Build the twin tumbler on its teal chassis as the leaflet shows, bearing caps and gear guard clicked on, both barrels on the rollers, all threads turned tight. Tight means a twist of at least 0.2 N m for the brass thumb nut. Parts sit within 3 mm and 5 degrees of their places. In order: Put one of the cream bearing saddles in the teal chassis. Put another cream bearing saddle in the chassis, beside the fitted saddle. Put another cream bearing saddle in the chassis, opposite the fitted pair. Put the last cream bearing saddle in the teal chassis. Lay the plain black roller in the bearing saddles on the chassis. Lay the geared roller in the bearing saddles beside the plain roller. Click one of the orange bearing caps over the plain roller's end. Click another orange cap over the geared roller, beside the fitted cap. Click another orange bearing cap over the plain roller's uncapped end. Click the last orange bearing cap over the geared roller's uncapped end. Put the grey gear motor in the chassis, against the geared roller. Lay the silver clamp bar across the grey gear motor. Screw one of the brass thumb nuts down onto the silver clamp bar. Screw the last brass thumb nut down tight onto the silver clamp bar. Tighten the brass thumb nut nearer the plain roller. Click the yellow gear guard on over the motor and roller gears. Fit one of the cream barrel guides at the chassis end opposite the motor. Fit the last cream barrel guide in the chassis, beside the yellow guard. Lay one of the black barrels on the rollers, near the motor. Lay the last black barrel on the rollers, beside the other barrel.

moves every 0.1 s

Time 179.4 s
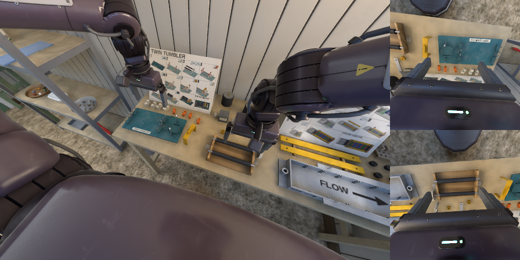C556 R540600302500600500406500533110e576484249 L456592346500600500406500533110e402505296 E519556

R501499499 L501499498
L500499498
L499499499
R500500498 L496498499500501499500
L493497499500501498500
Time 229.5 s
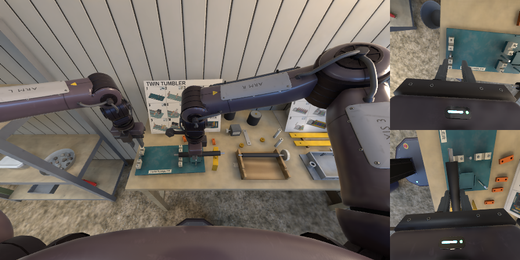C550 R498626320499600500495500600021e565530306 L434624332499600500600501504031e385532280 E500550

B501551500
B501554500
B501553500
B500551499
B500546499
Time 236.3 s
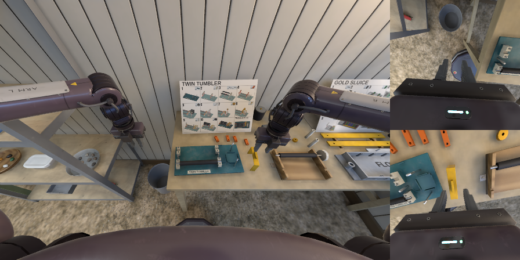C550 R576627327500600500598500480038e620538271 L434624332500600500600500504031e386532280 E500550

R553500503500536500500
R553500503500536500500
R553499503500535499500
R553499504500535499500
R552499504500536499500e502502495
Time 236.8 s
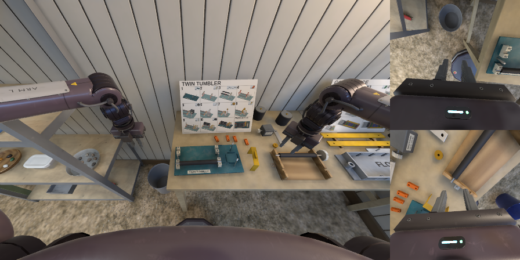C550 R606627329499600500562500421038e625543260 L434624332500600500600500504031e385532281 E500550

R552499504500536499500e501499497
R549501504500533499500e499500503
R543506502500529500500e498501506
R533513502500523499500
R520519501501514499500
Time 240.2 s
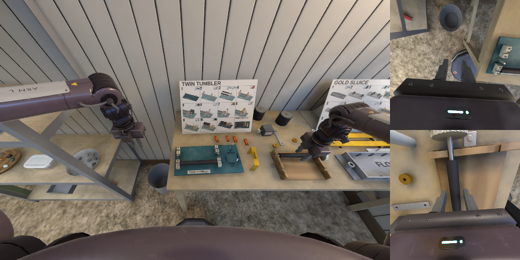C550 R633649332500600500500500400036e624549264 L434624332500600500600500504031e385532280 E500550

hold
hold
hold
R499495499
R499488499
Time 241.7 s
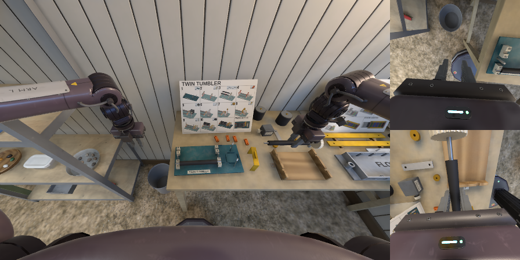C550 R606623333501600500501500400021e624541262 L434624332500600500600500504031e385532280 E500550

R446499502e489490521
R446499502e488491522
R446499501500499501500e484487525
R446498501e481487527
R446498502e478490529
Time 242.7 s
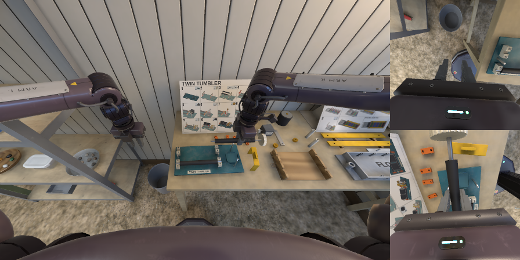C550 R546623336501600500503500400021e601530290 L434624332500600500600500504031e386532280 E500550

R447498502e463495525
R447499502500499501500e460500524
R448500502e459502522
R449500502e458502519
R454506501501499500500
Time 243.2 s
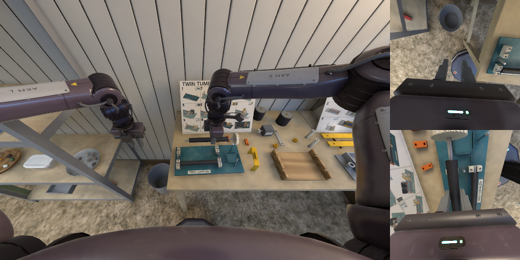C550 R517624338500600500504500400021e580529302 L434624332500600500600500504031e386532280 E500550

R463516500
R476523500
R489525500
R497521499
R501514499
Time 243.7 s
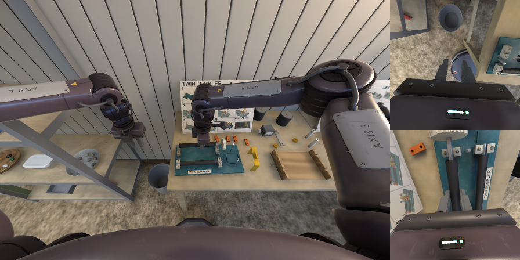C550 R507636338500600500505500400021e568537307 L434624332500600500600500504031e386532280 E500550

R501506499
R501501499500500500500
hold
hold
hold
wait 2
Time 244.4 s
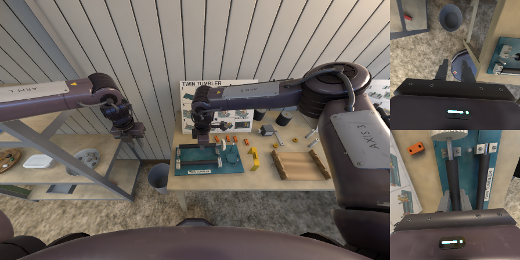C550 R507637339500600500505500400021e568538307 L434624332500600500600500504031e386532280 E500550

R503499499
hold
hold
hold
R502503498
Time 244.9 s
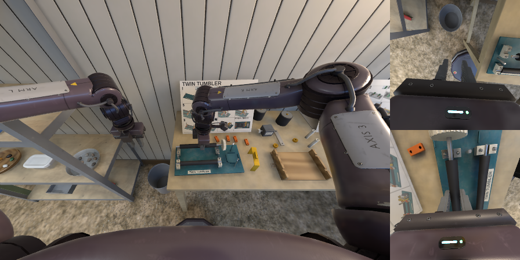C550 R508637339500600500505500400021e568538307 L434624332500600500600500504031e386532280 E500550

R502508498
R502510499
R501509499
R501507499
R501506498
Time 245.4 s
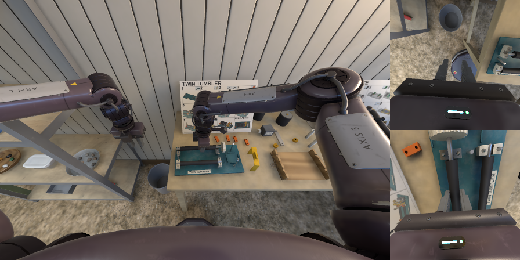C550 R508643339500600500505500400021e568541308 L434624332500600500600500504031e386532280 E500550

R500507498
R501508499
R501506499
R501504499
R501502499
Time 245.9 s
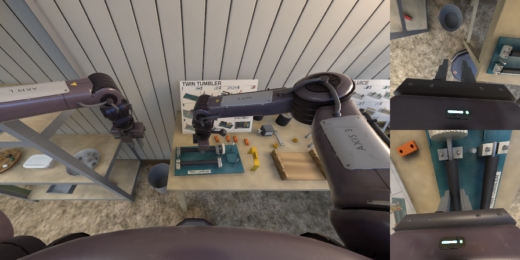C550 R508647339500600500505500400021e567543308 L434624332500600500600500504031e386532280 E500550

hold
hold
R501500498500500500517
hold
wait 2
R501500499
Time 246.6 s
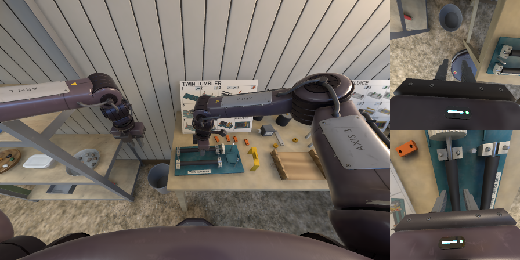C550 R508647338500600500505500400038e567544308 L434624332500600500600500504031e386532280 E500550

hold
R501496499
R501489499e499491499
R502479499
R503468499500499500500
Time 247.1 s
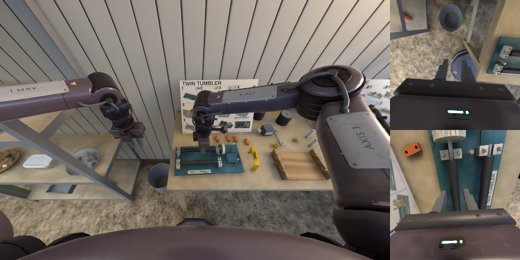C550 R508640338500600500505500400038e568540308 L434624332500600500600500504031e386532280 E500550

R509464501500494500500
R519467504500488500500
R531477507499480500500
R542488511499471500500
R550496513500466500500e523487489
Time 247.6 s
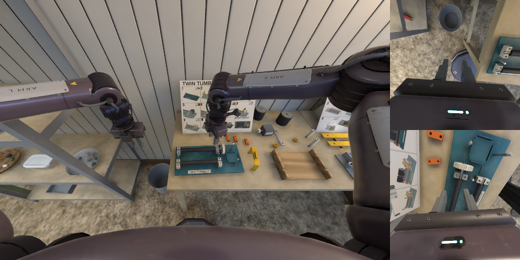C550 R524627343500600500542500409038e578530303 L434624332500600500600500504031e386532280 E500550

R553499514500465500500e522488488
R552499514500464500500e524497489
R552499513500463500500e523503490
R553500514501464500500e523507490
R553500514501464500500e522512491
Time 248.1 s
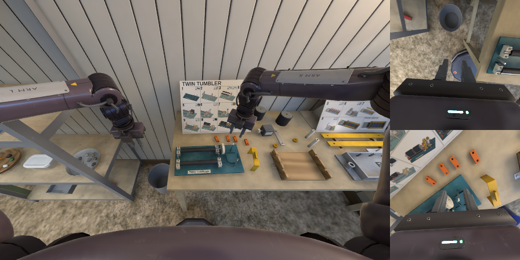C550 R553628352500600500590500457038e592528296 L434624332500600500600500504031e386532280 E500550

R550502513500465500500e516510493
R545505511500468500500e511510496
R536514509500474499500e507516500
R524525506500482499500e503523504
R513531503501490500500e499522506
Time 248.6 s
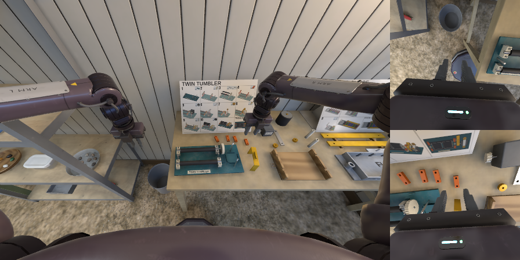C550 R572637357500600500600500504038e599536294 L434624332500600500600500504031e386532280 E500550

R505531500501496500500e497520506
R501524499e498521505
R500515499
R500507499
R499502498
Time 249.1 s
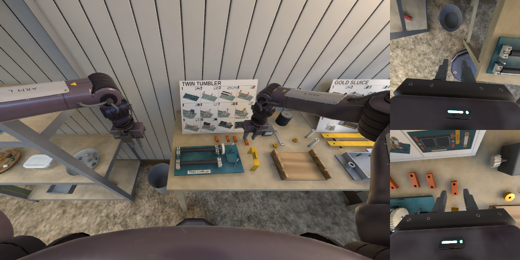C550 R573646357500600500600500506038e599544295 L434624332500600500600500504031e386532280 E500550

hold
R500499499
hold
R500502499500500500492
R500505498
R500509498
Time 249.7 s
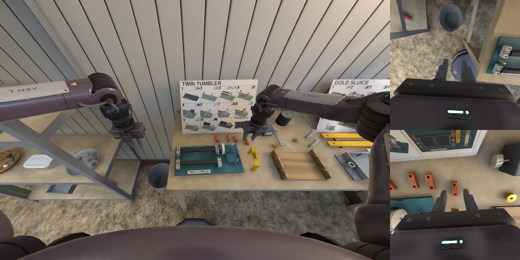C550 R573648357500600500600500506038e599545295 L434624332500600500600500504031e386532280 E500550

R500513499500499500500
R500513499
R500509499
R500504499
hold
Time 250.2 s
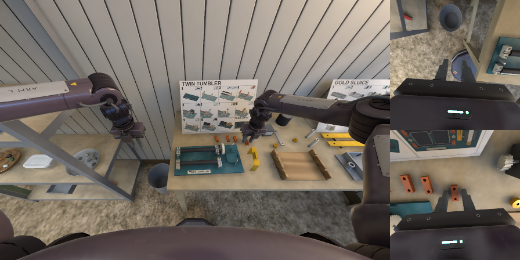C550 R573654357500600500600500507030e598548296 L434624332500600500600500504031e386532280 E500550

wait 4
R499499499
hold
hold
hold
R500500498500500500470
hold
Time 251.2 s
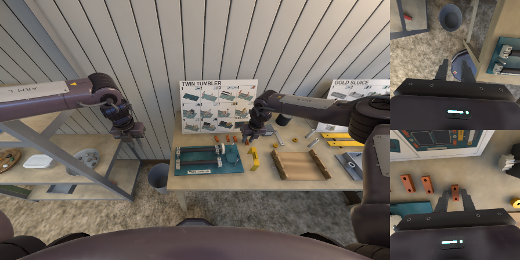C550 R573654357500600500600500507030e598548296 L434624332500600500600500504031e386532280 E500550

R500499499
hold
hold
hold
R500496499
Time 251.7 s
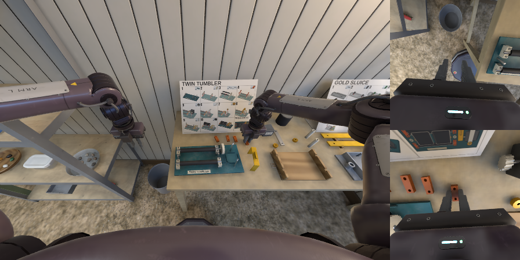C550 R573653357500600500600500507015e598548296 L434624332500600500600500504031e386532280 E500550

R500490499
R500480498
R500468498
R500460498
R498458497
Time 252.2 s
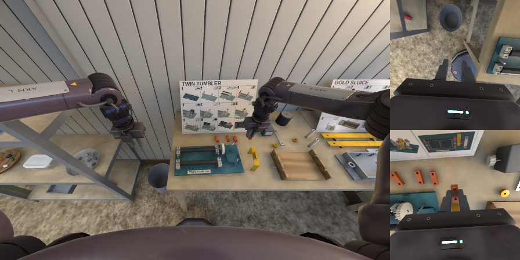C550 R573638357500600500600500507015e601542294 L434624332500600500600500504031e386532280 E500550

R493460493
R485467486e499483497
R475477479
R466487472
R460495467499501500500
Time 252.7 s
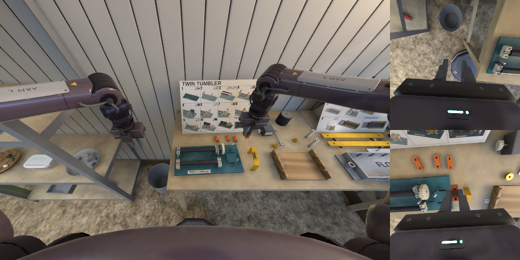C550 R559625347500600500600500507015e603534290 L434624332500600500600500504031e386532280 E500550

R459498466e490490505
R459500466e488489506
R458500466500501500500e488496508
R460502466e486501511
R462504469e483502513
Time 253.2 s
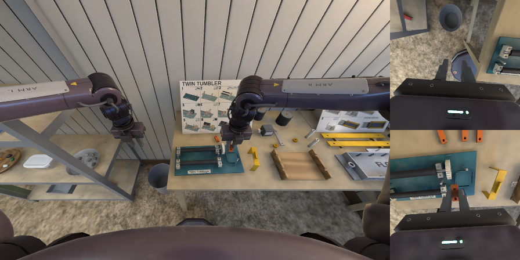C550 R537625328501600500600499505015e598531294 L434624332500600500600500504031e386532280 E500550

R469510475
R480517482
R489518490
R496514495
R500507498
